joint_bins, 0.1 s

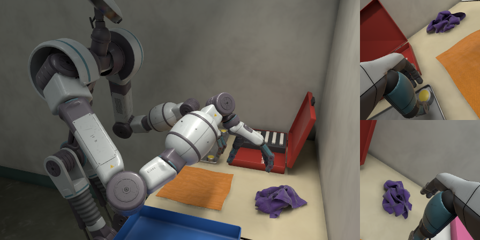R joints 65 25 -51 113 23 -98 55, 695 -16 210, 0 0 -100, 100 0 0, 119, tips 21 -14 152, 30 130 154, 6 130 155. L joints 2 19 7 135 16 -79 9, 478 298 55, 3 0 -100, -100 -1 -3, 48, tips 22 -24 153, 30 -92 154, 6 -92 154. Torso joints 511. Base. Camera 785 -1063 802, -30 87 -38, 94 33 0

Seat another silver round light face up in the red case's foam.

128 128 128 128 128 128 128 255 128 128 128 128 128 128 128 128 128 128 128 128 128 128 128 128 105 128 128 128 128 128 128 128 128 128 128 128 128 128
